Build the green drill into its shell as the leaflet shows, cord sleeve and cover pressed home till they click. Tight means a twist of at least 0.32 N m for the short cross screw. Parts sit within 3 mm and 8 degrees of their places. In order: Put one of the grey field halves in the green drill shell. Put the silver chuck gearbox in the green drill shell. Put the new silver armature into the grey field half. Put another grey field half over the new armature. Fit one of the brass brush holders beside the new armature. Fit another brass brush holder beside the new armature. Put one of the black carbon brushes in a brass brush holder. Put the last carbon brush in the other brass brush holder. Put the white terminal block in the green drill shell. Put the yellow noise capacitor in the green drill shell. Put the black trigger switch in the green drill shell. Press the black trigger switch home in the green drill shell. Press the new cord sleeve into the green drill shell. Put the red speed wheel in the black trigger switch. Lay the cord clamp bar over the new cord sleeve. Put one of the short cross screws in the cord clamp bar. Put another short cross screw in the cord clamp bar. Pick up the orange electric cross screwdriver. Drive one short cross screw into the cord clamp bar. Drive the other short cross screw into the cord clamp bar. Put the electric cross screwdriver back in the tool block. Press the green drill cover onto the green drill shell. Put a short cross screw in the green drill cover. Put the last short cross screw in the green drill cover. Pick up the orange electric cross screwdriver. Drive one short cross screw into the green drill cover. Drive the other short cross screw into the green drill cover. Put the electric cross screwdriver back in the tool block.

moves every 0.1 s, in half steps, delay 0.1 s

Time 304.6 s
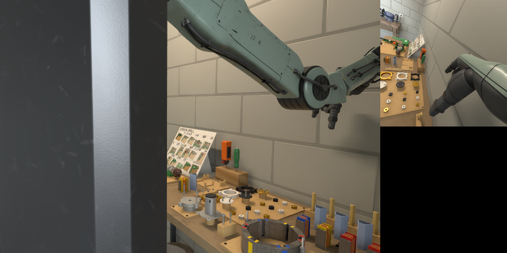C505 R622512492478595524499475597077t519491649i520622649m508553590r487549580e567489409

R500500498
hold
hold
hold
R502500500
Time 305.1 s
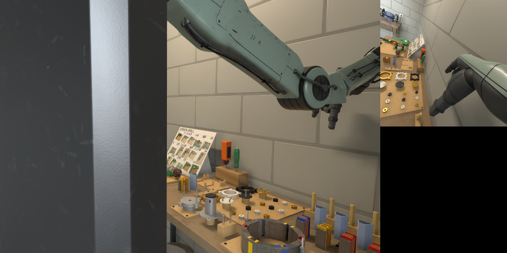C505 R622512492479595525499475597077t519491649i520622649m508553590r487549580e567490409

hold
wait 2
R500502500
R500510500e500510500
R500522500e500524500
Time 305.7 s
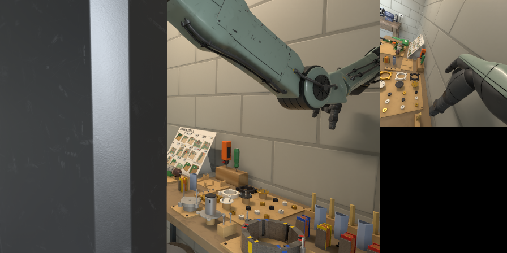C505 R622512492479595525499475597077t519491649i520622649m508553590r487549580e567489409

R500532500e500534500
R500538500e500540500
R500546500e498544500
R500554500e498546500
